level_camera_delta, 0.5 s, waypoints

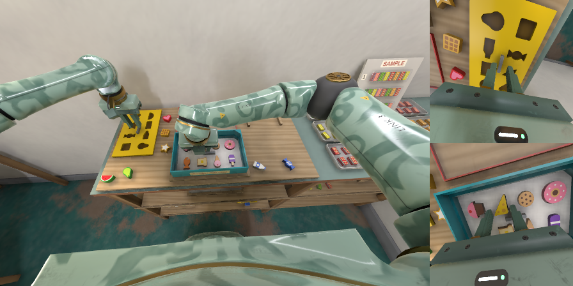R -48 441 274, -1 97 25, 100 0 6, 38. L -314 422 375, 0 100 0, -100 0 -7, 22. Base. Camera 487, 0 83 56, 100 0 0

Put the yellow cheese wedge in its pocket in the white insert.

R500493500500500500494 L500500500500500500500 B500500500
